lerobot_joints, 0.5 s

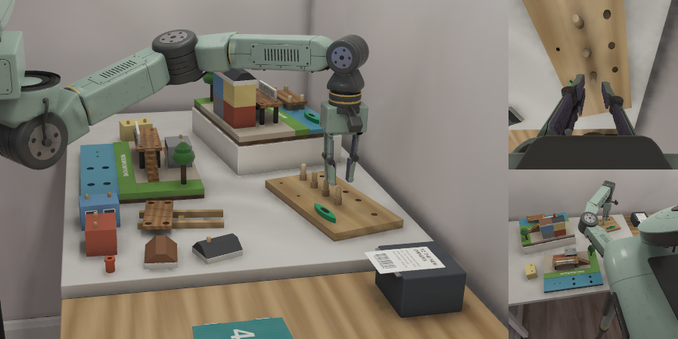R joints -36 106 90 73 75 95 54, 832 -17 88, 0 0 -100, 100 -3 0, 29. Torso joints 580. Base. Camera 336 -1395 645, 21 91 -36, 98 -22 2
{"j1.pos": -35.8, "j2.pos": 105.9, "j3.pos": 90.3, "j4.pos": 72.7, "j5.pos": 74.5, "j6.pos": 94.6, "j7.pos": 54.5, "grip.pos": 24, "t1.pos": 579.8, "forward.pos": 0.0, "left.pos": 0.0, "turn_left.pos": 0.0}

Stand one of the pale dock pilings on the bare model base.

{"j1.pos": -36.2, "j2.pos": 105.4, "j3.pos": 90.5, "j4.pos": 73.3, "j5.pos": 74.9, "j6.pos": 93.8, "j7.pos": 54.4, "grip.pos": 24, "t1.pos": 579.8, "forward.pos": -0.2, "left.pos": 0.0, "turn_left.pos": 0.0}
